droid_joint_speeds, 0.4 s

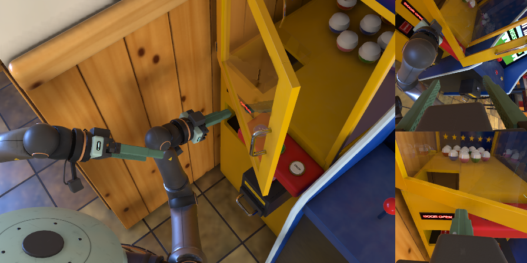R joints 56 -12 -15 112 -59 -112 16, 507 -270 940, 63 -68 -38, -74 -67 -3, 0. L joints 151 23 -89 95 -37 49 -103, 280 -122 1111, 21 -81 -54, -22 -58 78, 80. Torso joints 69. Camera -86 -321 1941, 46 11 -88, 14 -99 -5

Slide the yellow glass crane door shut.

[0.01, 0.05, 0.20, 0.00, 0.09, 0.16, -0.10, 1.00, 0.00, 0.00, 0.00, 0.00, 0.00, 0.00, 0.00, 0.00, 0.001]
